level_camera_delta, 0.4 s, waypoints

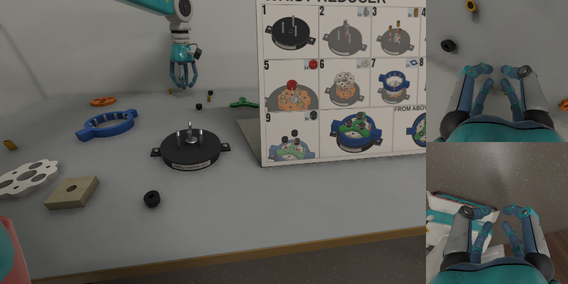R 209 566 -512, -1 100 -1, -87 -1 -49, 30, tips 0 -22 123, 21 0 123, 0 22 123, -21 0 123. L -103 148 592, 0 100 3, -5 3 -100, 22, tips 0 18 123, 18 0 123, 0 -18 123, -18 0 123. Base. Head 34 34. Camera 1017, 0 57 82, 100 0 0

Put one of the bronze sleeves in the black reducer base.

R500500500500500500501t500500500i500500500m500500501r500500500 L469499512517450497501t500500500i500500500m500500499r500500500 B500500500 E500500
